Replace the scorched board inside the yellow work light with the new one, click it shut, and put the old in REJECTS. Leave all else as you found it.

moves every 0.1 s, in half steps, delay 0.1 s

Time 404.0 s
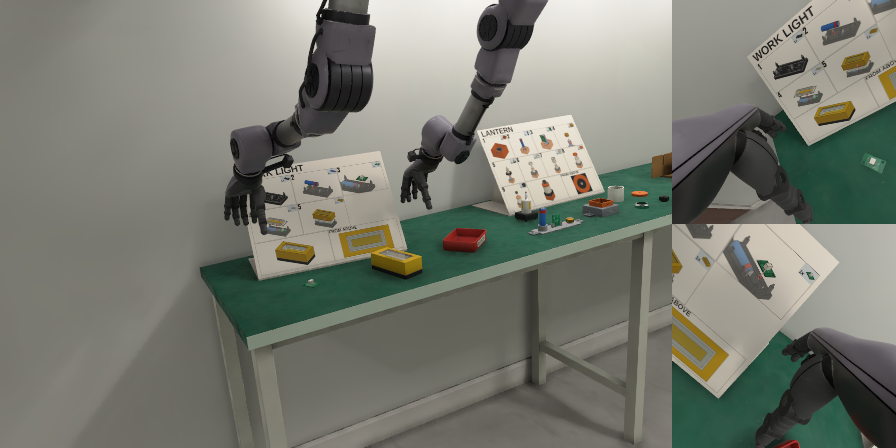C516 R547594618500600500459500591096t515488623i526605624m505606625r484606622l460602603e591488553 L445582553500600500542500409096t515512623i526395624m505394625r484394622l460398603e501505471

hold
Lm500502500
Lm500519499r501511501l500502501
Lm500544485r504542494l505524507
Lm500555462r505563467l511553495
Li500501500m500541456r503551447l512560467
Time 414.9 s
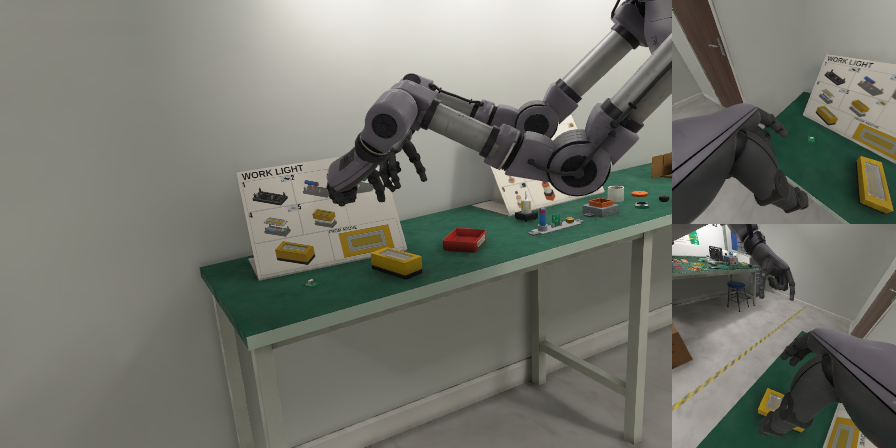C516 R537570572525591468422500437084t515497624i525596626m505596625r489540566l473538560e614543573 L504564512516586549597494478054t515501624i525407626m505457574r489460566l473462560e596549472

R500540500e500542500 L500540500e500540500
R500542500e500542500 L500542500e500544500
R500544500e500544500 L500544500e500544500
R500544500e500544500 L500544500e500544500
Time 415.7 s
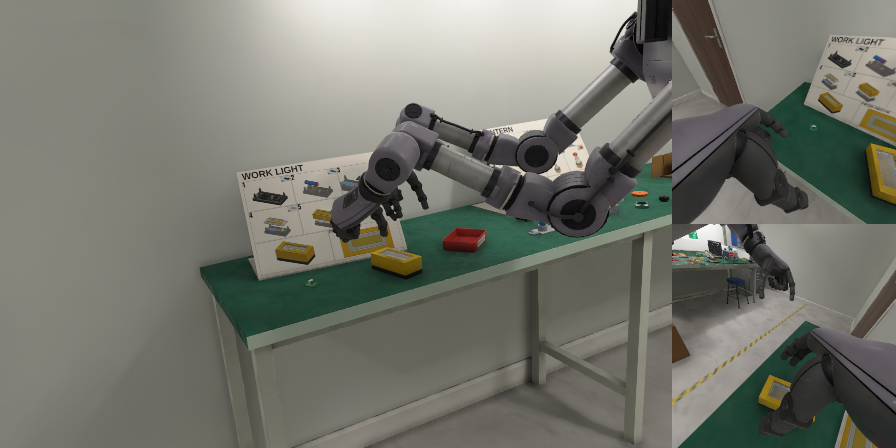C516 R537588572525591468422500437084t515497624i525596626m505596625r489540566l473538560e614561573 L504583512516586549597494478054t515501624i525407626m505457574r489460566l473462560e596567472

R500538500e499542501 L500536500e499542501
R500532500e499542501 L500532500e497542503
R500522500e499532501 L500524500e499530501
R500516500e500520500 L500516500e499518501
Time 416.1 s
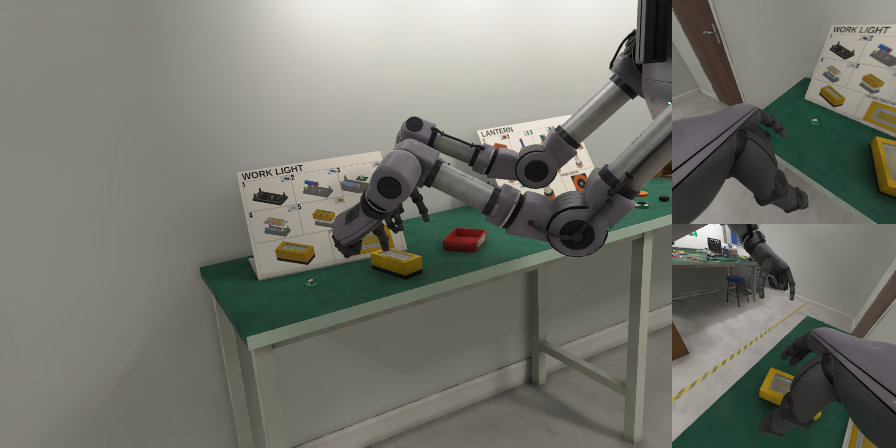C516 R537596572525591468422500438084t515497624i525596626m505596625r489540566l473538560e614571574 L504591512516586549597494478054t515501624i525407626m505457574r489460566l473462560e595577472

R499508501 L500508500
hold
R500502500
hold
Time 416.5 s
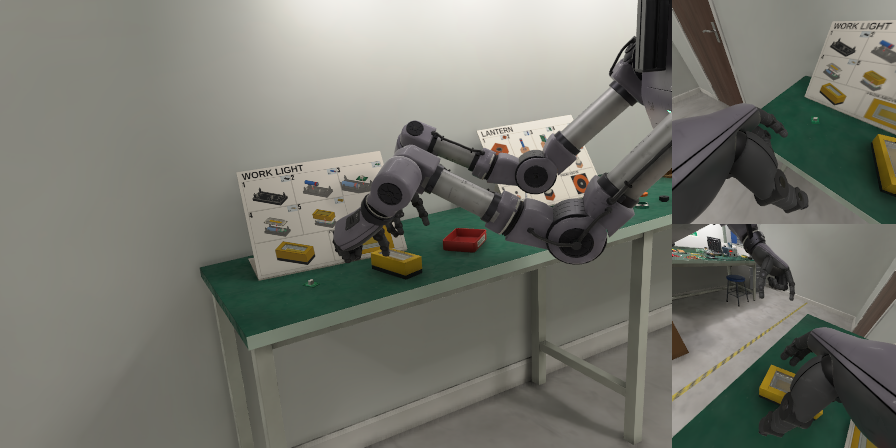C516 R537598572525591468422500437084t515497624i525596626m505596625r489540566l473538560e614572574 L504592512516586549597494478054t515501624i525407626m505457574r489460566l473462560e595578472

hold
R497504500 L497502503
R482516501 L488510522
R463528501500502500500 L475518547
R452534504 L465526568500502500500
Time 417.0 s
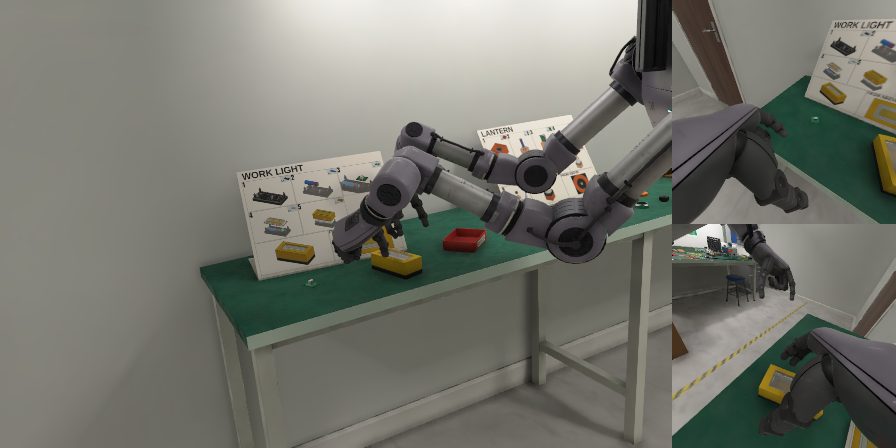C516 R535600572526591468422500438084t515497624i525596626m505596625r489540566l473538560e611569573 L503594515516586549597494478054t515501624i525407626m505457574r489460566l473462560e594576475

R450536505 L459530576
R459532505501502501500 L460530572
R467526503 L466526567
R481514503 L474520551
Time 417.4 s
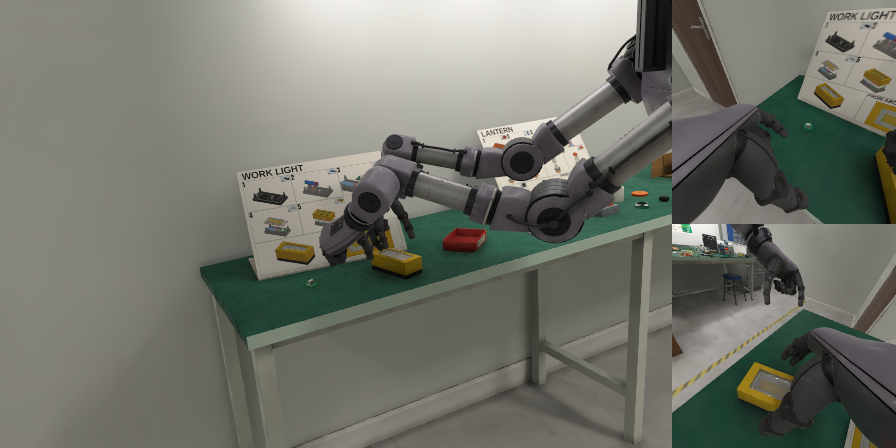C516 R526606572526591467421500438084t515497624i525596626m505596625r489540566l473538560e605562573 L495599528517586549597494477054t515501624i525407626m505457574r489460566l473462560e589569480

L480516540
L489510524
hold
L500502500500502500500
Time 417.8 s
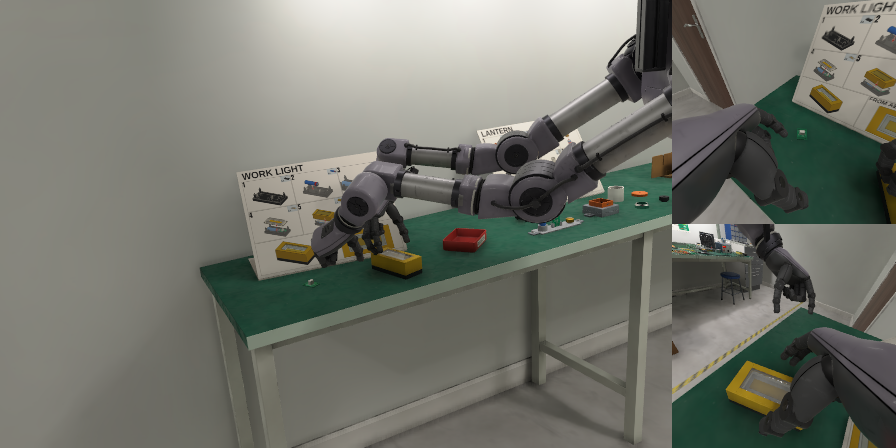C516 R524608573525591468421500439084t515497624i525596626m505596625r489540566l473538560e603559574 L491602537517586549597494477054t515501624i525407626m505457574r489460566l473462560e584561484

hold
R499500499
hold
hold
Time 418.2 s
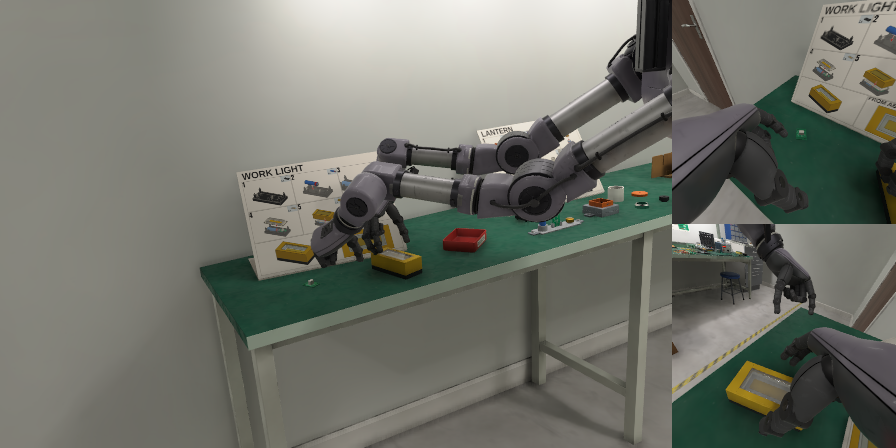C516 R524608573525591468421500439084t515497624i525596626m505596625r489540566l473538560e603559574 L491602537517586549597494476054t515501624i525407626m505457574r489460566l473462560e584561483

hold
R500516497t500503500i500497500m500496500
R500530494t500505500i500496500m500495500
R499538493i500496500m500495500
R499532496t500505500i500496500m500495500
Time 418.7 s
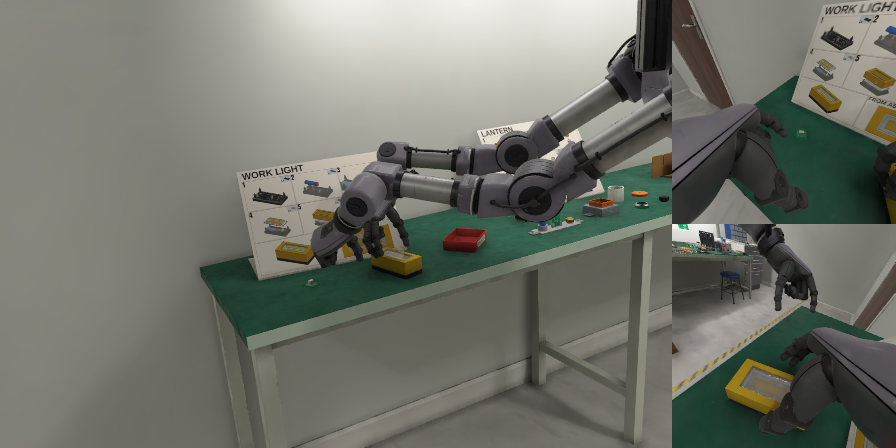C516 R524612572525591468421500439077t515501624i525593626m505592625r489540566l473538560e602558573 L491602537517586549597494476054t515501624i525407626m505457574r489460566l473462560e584561483

R499526499t500505500i500496500m500495500
R500520500i500496500m500495500
R500512500t500504500i500496500m500495500
Rt500504500i500496500m500495500
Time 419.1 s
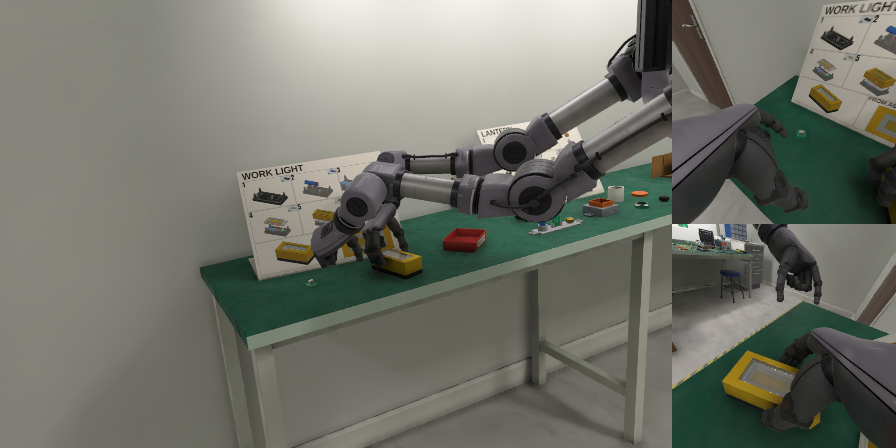C516 R524617571525591468421500439067t515506624i524589626m505587625r489540566l473538560e601557573 L491602537517586549597494476054t515501624i525407626m505457574r489460566l473462560e584561483

Rt500504500i500496500m500495500
Rt500504500i500496500m500495500
Rt500504500i500496500m500495500
Rt500499500i500496500m500495500
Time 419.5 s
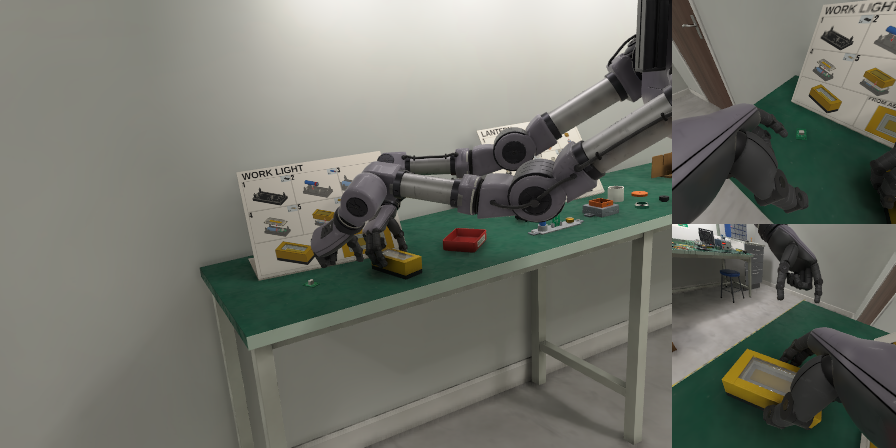C516 R524617571525591468421500439058t515509624i524584626m505581625r489540566l473538560e601557573 L491602537517586549597494476054t515501624i525407626m505457574r489460566l473462560e584561483

Ri500495500m500501500
Ri500495500m500501500
Ri500495500
Rt500514499i500494499m500492498r500500499l500500499
Rt501528496i499487498m500486497r500500497l500500497
Rt503539491i499481496m500481495
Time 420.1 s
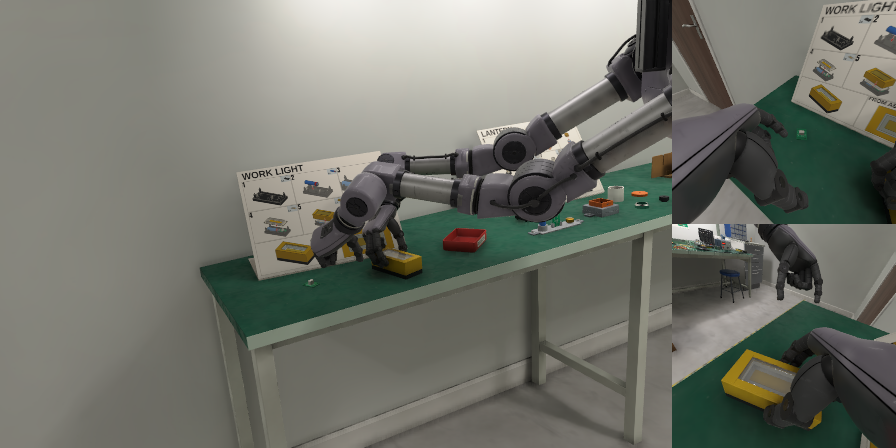C516 R524617571525591468421500439053t515511624i523579625m505579625r489540565l473538558e601557573 L491602537517586549597494476054t515501624i525407626m505457574r489460566l473462560e584561483

R500498500r500500497
R497484500t503539490i498479495m500480494r500500497l500500498
R493470498500504500500l500500498
R481470491500522500500r500500497l500500498
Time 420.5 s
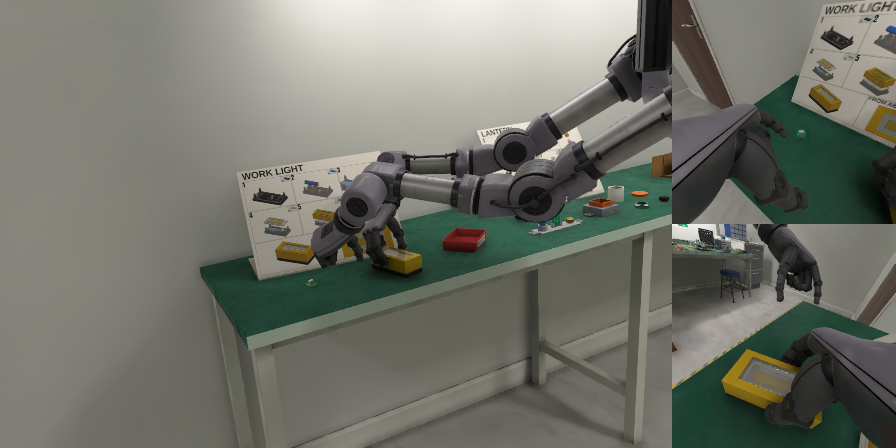C516 R523615571525591468421500439052t514511624i523578625m505578625r489540561l473538556e601557573 L491602537517586549597494476054t515501624i525407626m505457574r489460566l473462560e584561483

R470484485500540500500t505539490i498480496l500500498
R465496480500548500500r500501497l500501498
R461498479500550500500
R458498478500550500500
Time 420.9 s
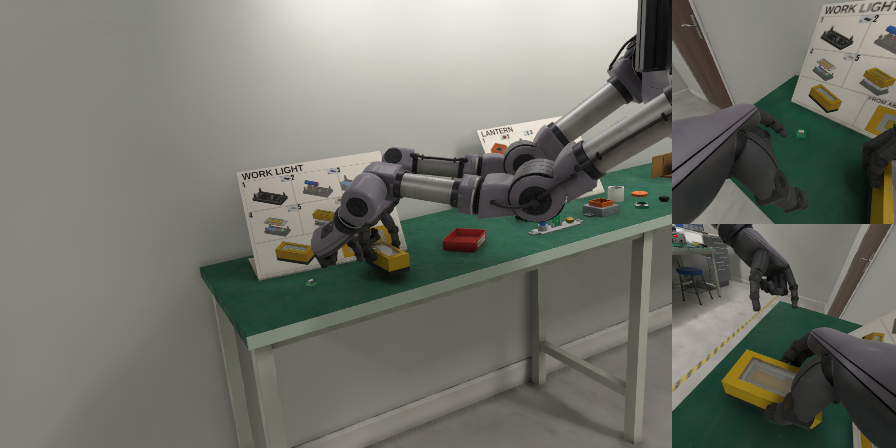C516 R516613567514591462406500467052t514511624i523578625m505578625r488541558l473538553e606566567 L491602537518586549597494476054t515501624i525407626m505457574r489460566l473462560e584561483

R457498480499550501500r500501498l500501498
R458500478499550501500
R457500477500552500500
R459500476501552501500
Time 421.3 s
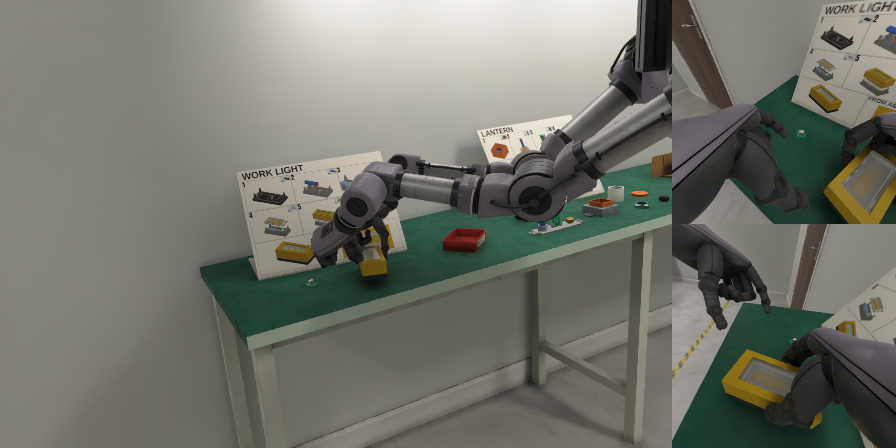C516 R507613563499591459400500503052t514511624i523578625m505578625r488542556l472539551e608569558 L491602537517586549597494476054t515501624i525407626m505457574r489460566l473462560e584561483

R458500478503550500500 L500502500
R467506482503540500500 L503510506
R474510486501532501500 L505522514
R488514492501518501500 L506530521
